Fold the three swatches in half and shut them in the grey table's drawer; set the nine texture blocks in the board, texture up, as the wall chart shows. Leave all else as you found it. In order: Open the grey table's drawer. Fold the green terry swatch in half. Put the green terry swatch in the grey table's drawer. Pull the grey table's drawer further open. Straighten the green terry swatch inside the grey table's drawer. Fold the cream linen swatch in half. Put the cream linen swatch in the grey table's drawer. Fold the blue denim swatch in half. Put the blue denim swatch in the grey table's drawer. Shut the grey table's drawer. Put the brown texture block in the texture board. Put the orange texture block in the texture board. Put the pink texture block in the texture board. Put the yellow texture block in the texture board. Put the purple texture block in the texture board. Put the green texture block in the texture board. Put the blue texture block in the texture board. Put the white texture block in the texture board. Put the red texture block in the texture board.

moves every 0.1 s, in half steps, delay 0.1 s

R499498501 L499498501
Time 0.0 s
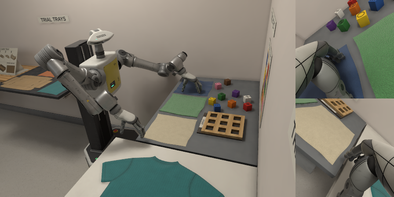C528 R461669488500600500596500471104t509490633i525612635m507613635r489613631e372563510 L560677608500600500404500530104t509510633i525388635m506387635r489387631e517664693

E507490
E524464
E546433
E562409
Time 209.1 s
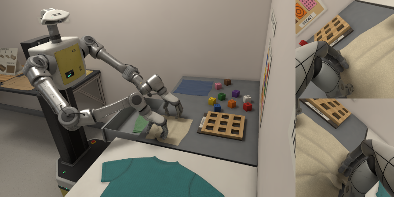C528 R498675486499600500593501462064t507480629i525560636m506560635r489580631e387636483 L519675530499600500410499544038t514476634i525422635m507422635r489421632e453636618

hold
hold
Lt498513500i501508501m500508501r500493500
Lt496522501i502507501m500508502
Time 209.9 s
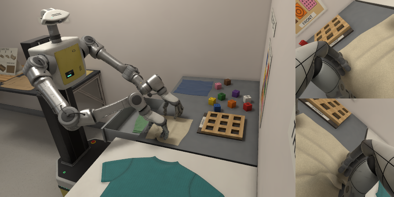C528 R498675486499600500593501462069t507475627i525560636m506560635r489586632e387636483 L519675530499600500410499544050t510499635i526433637m507434637r489414632e453636618

Li499506499
hold
hold
R495490502 L494494505t500501500
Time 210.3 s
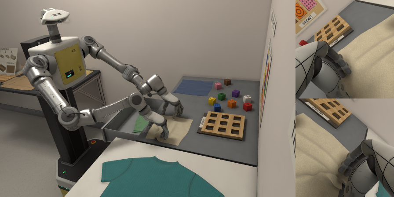C528 R498675486499600500593501462069t507475627i525560636m506560635r489586632e387636483 L519675530499600500410499544053t509509633i525440636m507440635r489414632e453636618

R491484504 L486490508
R484482507499500498500 L477486513499500498500
R478484510498500496500 L471484513
R468490512498502495500 L466484517498500496500
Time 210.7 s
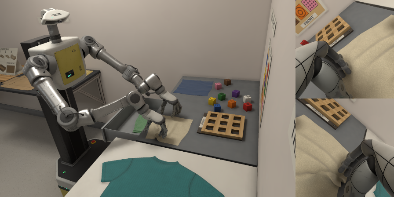C528 R495672487500600500593500463069t507474627i525560636m506560635r489586632e385636482 L516673531500600500410500544054t509510633i525440636m507440635r489414632e453638621

R460498514498500495500 L461486520498500495500
R458502514498500495500 L457490522497500493500
R460504514498500495500 L457494522497500493500
R466510513498500496500 L460496518497500493500
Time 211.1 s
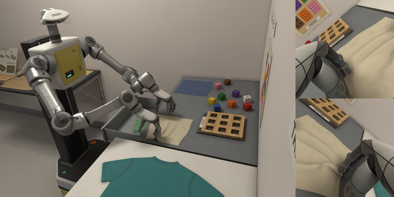C528 R488672489505600498592495462069t507474627i525560636m506560635r489586632e378640480 L508671535505600498410506544054t509510633i525440636m507440635r489414632e451643627

R476514511499500498500 L464498516497500493500
R486518508 L469498514497500493500
R492520506 L473500514498500495500
R495518504 L481500511498500495500
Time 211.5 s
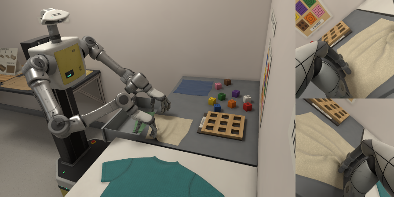C528 R483676491506600497592493462070t507474627i525560636m506560635r489586632e372645480 L500671538511599495411512544054t509510633i525440636m507440635r489414632e447650633

R496510502 L486500508
R496504502 Le502498505
hold
R499498503
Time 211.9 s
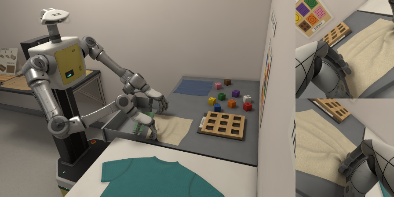C528 R483678491506600497592493462070t507474627i525560636m506560635r489586632e372645480 L499671539513599494411514544054t509510633i525440636m507440635r489414632e446651634

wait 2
R498500501
hold
R499500503
R499500503
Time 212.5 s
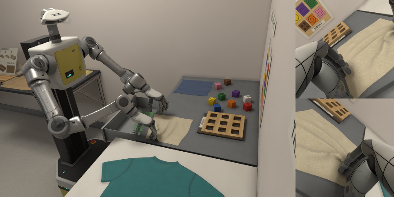C528 R483678491506600497592493462070t507474626i525560636m506560635r489586632e372645481 L499671539512599494411514544054t509510633i525440636m507440635r489414632e446651635

hold
R498500501
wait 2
R493500503
R487500506
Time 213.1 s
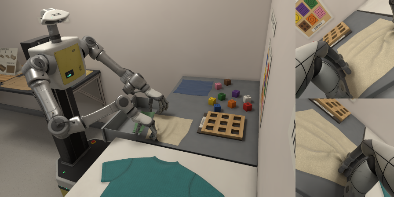C528 R483678491506600497592493462070t507474626i525560636m506560635r489586632e371646481 L499671539512599494411514544054t509510633i525440636m507440635r489414632e446651635

R480500509
R474500512500500500500
R472502515
R473502514
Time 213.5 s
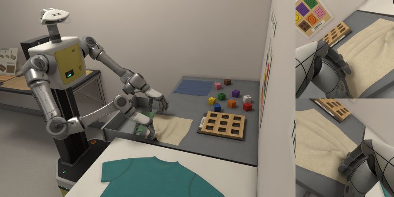C528 R480678492507600497592493462071t507474626i525562636m506560635r489586632e369647480 L499671539512599494411514544054t509510633i525440636m507440635r489414632e446651635

R474502512
R476502511
R482502508
R487502506
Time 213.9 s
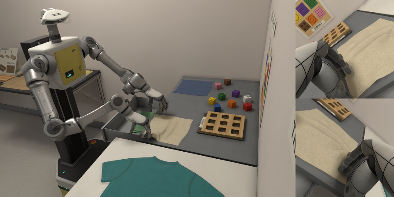C528 R475678494507600497592492462072t507474626i525563637m506560635r489586632e365649480 L499671539512599494411514544054t509510633i525440636m507440635r489414632e446651635

R493502503
hold
hold
L496498502498500496500
L495500502
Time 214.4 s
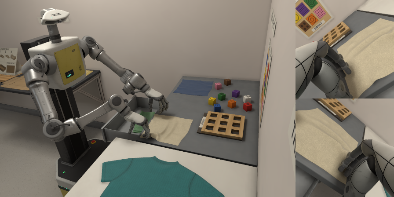C528 R474678495507600497592492462072t507474626i526564637m506560635r489586632e364649480 L499671539512599494411514544054t509510633i525440636m507440635r489414632e446651635

L491502504496500495500
L491502504495500494500
L489502505496500491500
L487502506495500489500
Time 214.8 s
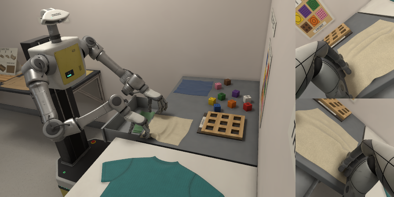C528 R474678495507600497592493462072t507474626i526564637m506560635r489586632e364649480 L498671539516598492412518543054t509510633i525440636m507440635r489414632e445653636

L487504506495500489500
L487502506495500489500
L489502505494500492500
L490504507494500492500
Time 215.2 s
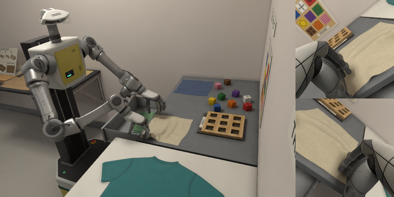C528 R474678495507600497592493462072t507474626i526564637m506560635r489586632e364649480 L495672540524597489413526542054t509510633i525440636m507440635r489414632e442656639

L492504506495500489500
L491504504495500489500
L495504502495500489500
L495504502495500489500
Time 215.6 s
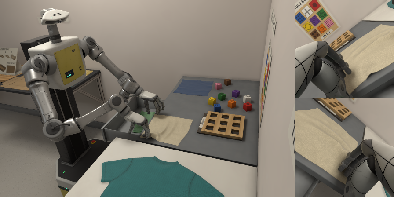C528 R474678495507600497592493462072t507474626i526564637m506560635r489586632e364649480 L494673540531594484416535541054t509510633i525440636m507440635r489414632e439659642

L495506504496500491500
L495504504494500492500
L497504503493500490500
L496504502495500489500
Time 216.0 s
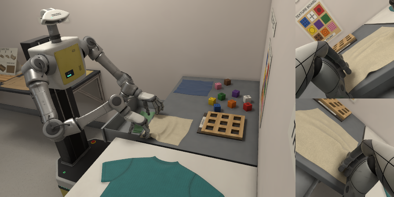C528 R474678495507600497592493462072t507474626i526564637m506560635r489586632e364649480 L493674541537591482418541540054t509510633i525440636m507440635r489414632e437661644

L496504502495500489500
L495502502493500490500
L495504504495500489500
L495506502495500489500
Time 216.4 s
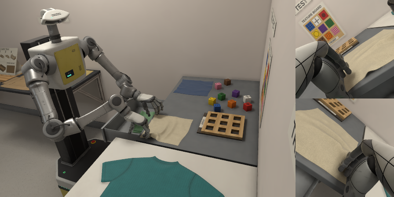C528 R474678495507600497592493462072t507474626i526564637m506560635r489586632e364649480 L493675541545587478422550538054t509510633i525440636m507440635r489414632e434663647

L496504502495502489500e498504510
L496504502494502492500
L497504503494500492500
L495506502496500491500
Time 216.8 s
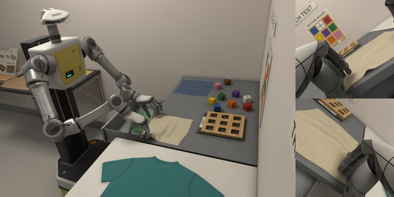C528 R474678495507600497592493462072t507474626i526564637m506560635r489586632e364649480 L493676541550583475426556537054t509510633i525440636m507440635r489414632e433664648

L495510502497500493500
L496512502498500495500
L498510501498500495500
L498506501
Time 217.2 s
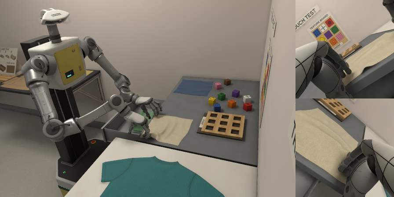C528 R474678495507600497592493462072t507474626i526564637m506560635r489586632e364649480 L492678541554580473429561535054t509510633i525440636m507440635r489414632e431665649

hold
L499500503
hold
hold
hold
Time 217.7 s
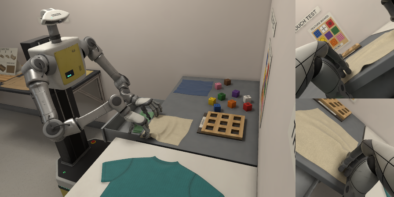C528 R474678495507600497592493462072t507474626i526564637m506560635r489586632e364649480 L492679541555579473430562535054t509510633i525440636m507440635r489414632e430666650

L498500501
L498502501
hold
L498500501
hold
L498500501
hold
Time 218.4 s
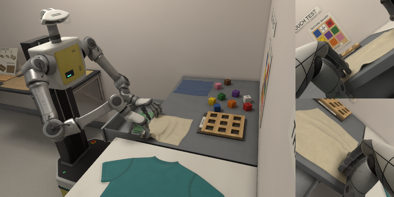C528 R474678495507600497592493462072t507474626i526564637m506560635r489586632e364649480 L492680541555579473430562535054t509510633i525440636m507439635r489414632e430666650

hold
R491504504495498489500 L499500503
R484508507489498476500
R476508511487500471500
R476508511488500468500 L496500502m500501500
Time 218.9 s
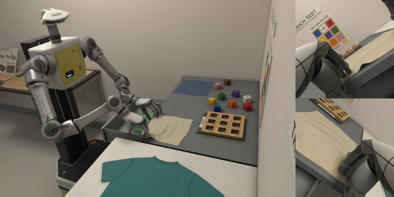C528 R472678495518598492591481463072t507474626i525562636m506562636r489586632e357654481 L492680541555579473430562535055t509510633i525440636m507439635r489414632e430666650

R477510513487500466500e437538522 L492500506
R477510513487500466500 L484500509
R475510513488500468500 L480500509
R477508513488500468500 L478498510
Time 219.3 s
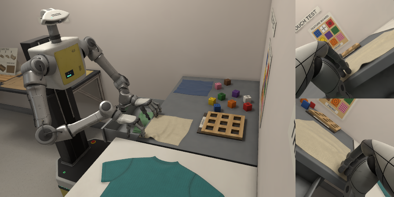C528 R469679496537591484585459466072t507474626i525560636m507564637r489586632e347660485 L491680542555579473430562535055t509510633i525439636m507438636r489414632e429667651

R479508512489500470500 L480500509
R481508511491500475500 L483500510
R488506508493500485500
hold
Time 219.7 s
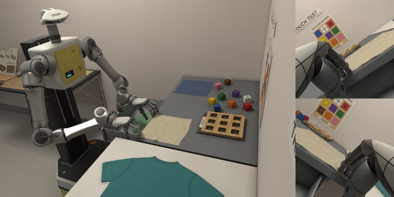C528 R466680498556580477574440470072t507474626i525562636m507563636r489586632e335668494 L486680544555579473430562535055t509510633i525439636m507437636r489414632e426668653

L498498501498498501500
L498498501
L499500503500500500500
R498500501 L501498502
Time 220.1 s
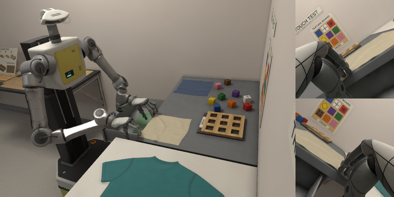C528 R465680498557579476573438470072t507474626i525562636m507563636r489586632e335669495 L486680544555579472429562534055t509510633i525440636m507438636r489414632e426668652

R498496501 L501494502
R502490499 L502488499
R510488498 L511488495
R517488494 L520490491e518488487
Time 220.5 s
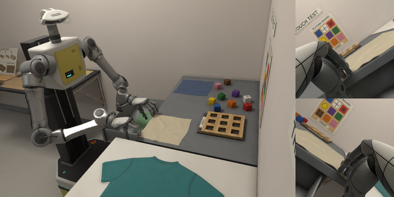C528 R466680498557579477573439470071t507474626i525560636m506561636r489586632e335668494 L487679544555579473429562535054t509510633i525440636m507440635r489414632e426668652

R520496491 L524498489e518486487
R518502492 L523504492e514490487
R512506497 L513506494
R503508501 L504508498
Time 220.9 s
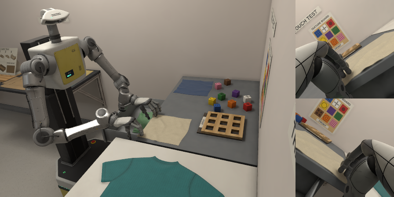C528 R470679496557579477573439470070t507474626i525560636m506560635r489586632e338667494 L491679541555579473429562534054t509510633i525440636m507440635r489414632e429666650

R498506501
R496502502 L497502503
R493502503 L492502506
R485502507 L483500510
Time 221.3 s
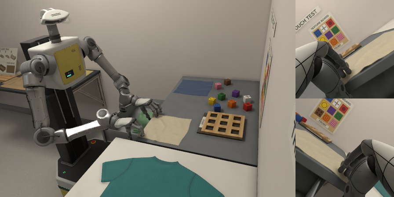C528 R470680496557579477573438470071t507474626i525560636m506561635r489586632e339668494 L492680541555579472429562534054t509510633i525440636m507439636r489414632e429666650

R476500511e483500497 L472500515
R473500514 L467500515
R481500511 L478500510
L491500504
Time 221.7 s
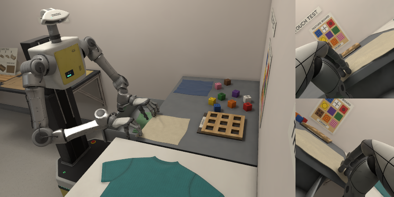C528 R466680498557579477573438470072t507474626i525562636m507563636r489586632e335668494 L487680543555579472429562534056t509510633i525439636m507437636r489414632e427668652

hold
R498500501
hold
Lt501492501
Lt502485502
Lt504472503
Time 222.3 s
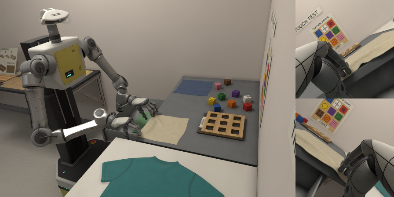C528 R465680498557579477573438470072t507474626i525562636m507563636r489586632e335668494 L486680544556579472429562534050t510505634i525439636m507437636r489414632e426668652

Lt505467501
Lt506466498
Lt506469495
Lt504477495
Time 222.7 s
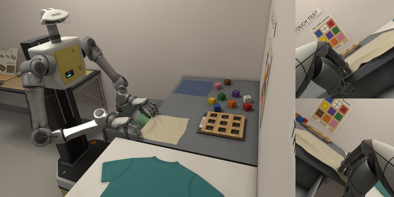C528 R465680498557579477573438470072t507474626i525562636m507563636r489586632e335668494 L486680544556579472429562534016t515470636i525439636m507437636r489414632e426668652

hold
L499500503
hold
hold
Rt501510504
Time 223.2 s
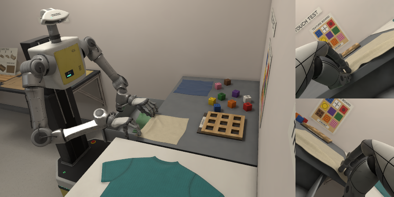C528 R465680498557579477573438470072t507474626i525562636m507563636r489586632e335668494 L486680544555578472429562535000t518453633i526437636m507437637r489414632e426668652

Rt502519507
Rt503521506
Rt504530506
Rt505531504
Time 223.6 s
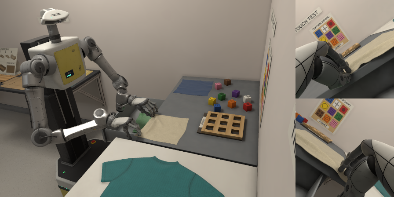C528 R465680498557579477573438470051t510495633i525562636m507563636r489586632e335668494 L486680544555578472429562535000t518453633i526437636m507437637r489414632e426668653

Rt505533501
Rt506533497
Rt506531494
hold
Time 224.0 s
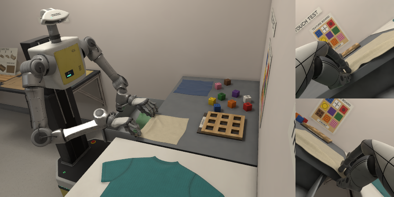C528 R465680498557579477573438470009t516537635i525562636m507563636r489586632e335668494 L486680544555578472429562535000t518453633i526437636m507437637r489414632e426668653

hold
hold
Rt499495501i499495498r500498500 Lt499504501i499505498r500502500
Rt499502499i499492497m500495498r500495500 Lt500498499i498509497m499505498r500505500
Rt500509496i498489496m500493497r500491500 Lt500491496i498512496m499507497r500509500
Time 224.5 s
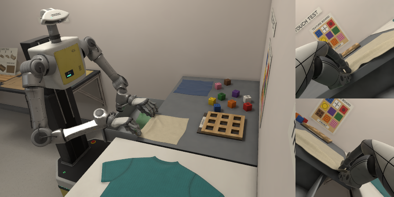C528 R465680498557579477573438470001t518546633i525562636m507564636r489586632e335668494 L486680544555579472429562535001t518454633i526437636m507437636r489414632e426668653

Rt501513495i498488496r500490500 Lt501487495i498511496r500510500
Rt501511496m499493497r500489500 L499500503t501487495r500511500
Rt500511496r500490500 L499500503t501488495m500506497r500510500
R496500502t500511496r500489500 Lt501489495r500511500
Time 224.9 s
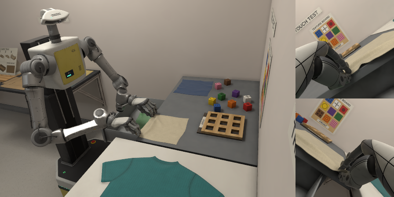C528 R465680498557579477573438470000t518546632i525560636m506562636r489572632e335668494 L486680544556578472430562534000t518453633i525439636m506439636r489428632e426668652

Rt500511496r500489500 L497498503t501489495r500511500
R496498502t500511495r500489500 Lt501489496r500511500
Rt501511495r500491499 L499498503t501489496r500508499
R498498501t501511495 L499498503t501489496
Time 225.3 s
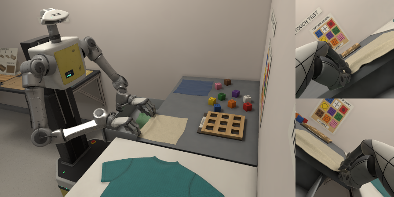C528 R465680499557579477573438470000t518546632i525559635m506562636r489558632e334668494 L486680544555578472430562535000t518453632i525439636m506440635r489442632e426668653

R498496501t501511496 L499496503t500489496
R498494501t501511496 L499494503t500489496r500501500
R501490502t501511496 L500490500t500489496
R503486501t501511496 L500488500t500489496
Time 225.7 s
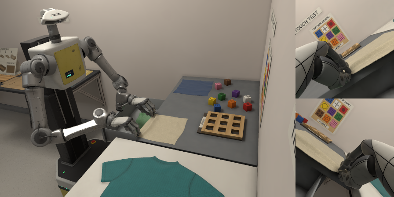C528 R465680498557579477573439470000t518546632i525559635m506560635r489554631e334668494 L486679544555579473429562535000t518452632i525439636m506441635r489445631e426668653

R502484499t501511496 L500484500t500489496i498511496
R500482500t501511496 L501482502t500489496
R500482500t501511496i498490496m500497499 L500482500t501489496e512494497
R501484502t501511496 L500484500t501489496m500504499r500501500
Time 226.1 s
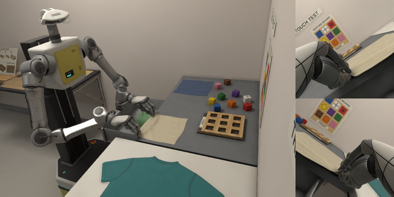C528 R466677498557579477573439470000t518547632i525559635m506558634r489554631e335667493 L486676544555579473429562535000t518452633i525439636m506441635r489445631e427668652

R501490502t501511496 L501490502t501489496
Rt501511495 L501496502t501489495i498512496
Rt501511495 Lt501489495m500504498
Rt501511495 Lt501488495
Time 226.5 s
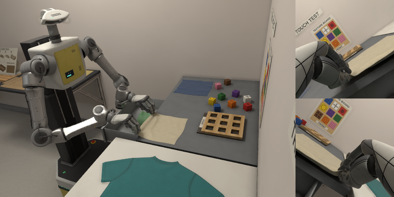C528 R466675498557579477573439470000t518547632i525559635m506558635r489554631e336667492 L487674543555579473429562535000t518453633i525440636m506442635r489446631e428667652

Rt501511496 Lt501488495m500504498
Rt501511496 Lt501488495
R498496501t501512496 L499496503t501488495
R498486501t501511495e502484495 L499486503t501488495e502486499
R498472501t501511495e502470495 L499474503t501488495e502472499
R499460503t501511495e502460499 L498460501t501488495e501460497
R499452503t501512496e504456498 L498452501t501488495e501456497
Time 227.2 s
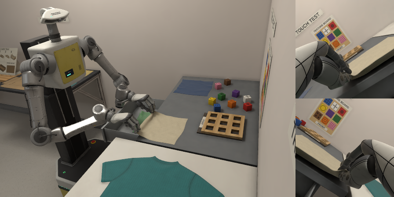C528 R466672498557579477573439470000t518547632i525559635m506558635r489554631e336664492 L487672544555579473429562534000t518453633i525441636m507442635r489446631e428664652

R499442503t501512496e505452496 L498442501t501488495e503454497
R498446501t501512496e505454496 L499446503t501488495e503454497
R498452501t501511495e502456499 L499452503t501488495e502456499
R498456501t501511495i498489496m500496498r500499500e503458501 L498456501t501488495e502456499
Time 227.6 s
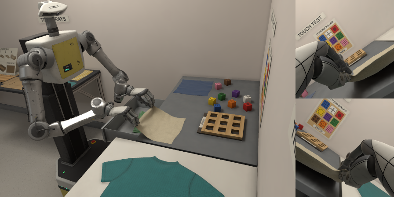C528 R466660498557579477573439470000t518547633i525559635m506558635r489554631e337652491 L487660544555579473429562535000t518453633i525441636m507442635r489446631e429653652

R499456503t501511495e503458501 L498456501t501488495e501456497
R499456503t501512495e503458501 L499456503t501488495e501458497
R499458503t501512495e503458501 L499458503t501488495e500458500
R499458503t501512496e502458499 L498460501t501488495e500458500
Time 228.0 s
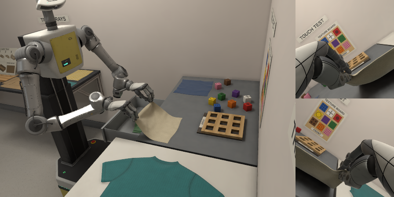C528 R466652498557579477573439470000t518547632i526558635m506558634r489553631e337645491 L487652544555579473429562535000t518453633i525441636m507442635r489446631e429646652

R498456501t501512496e502458499 L498456501t501488495e501458497
R498456501t501512495e502458499 L498456501t501488495e501458497
R498456501t501512495e503458501 L499456503t501488495e502456499
R499458503t501512495e503458501 L499458503t501488495e502456499
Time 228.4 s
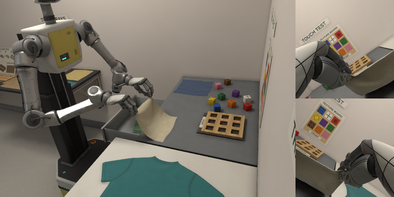C528 R466643498557579477573439470000t518547633i526558635m506558635r489553631e337634491 L487642543555579473429562535000t518453633i525441636m507442635r489446631e428635652

R499458503t501512495e503458501 L499458503t501488495e502456499
R499466503t501512495e499460503 L498466501t501488495e500458500
R498478501t501512495e500470504 L498478501t501488495e497470499
Rt501512495 Lt501488495e497488499
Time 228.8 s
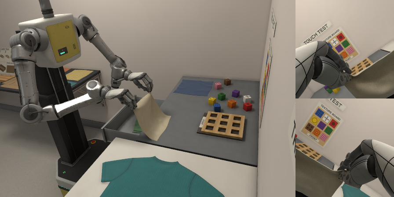C528 R466635498557579477573439470000t518547633i526558635m506558635r489553631e336627492 L487635543555579473429562535000t518453633i525441636m507442635r489446631e428627652

Rt501512495 Lt501488495
Rt501512495 L499498503t501488495
Rt501512495 Lt501488495
Rt501512495 Lt501488495
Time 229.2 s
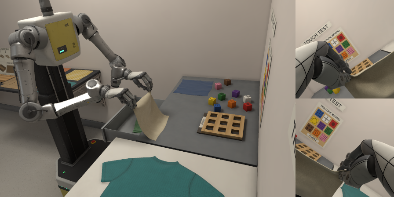C528 R466635498557579477573439470000t518547633i526558635m506558635r489553631e336626492 L487635543555579473429562535000t518453633i525441636m507442635r489446631e428627652

Rt501512495 Lt501488495
R499494503t501512495 L499496503t501488495
R501488502502500504500t501512495 L501490502502500504500t501488495
R503480501503500507500t501512495 L503480501503500507500t501488495
R503472503505500511500t501512495 L503472501505500511500t501488495
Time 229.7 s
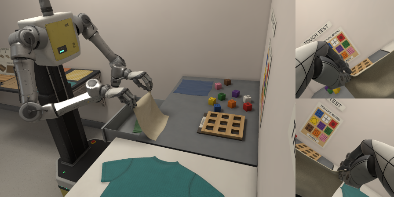C528 R466634498556580477574439470000t518547633i526558635m506558635r489553631e337626491 L487634544555579473429561535000t518453633i525441636m507442635r489446631e428627652

R503468503507500515500t501512495 L503466503506500513500t501488495
R506460504506500517500t501512495 L505460502509500516500t501488495
R506456504506500519500t501512495 L505458502510500517500t501488495
R506456504506500519500t501512495 L503458503510500517500t501488495e534474474
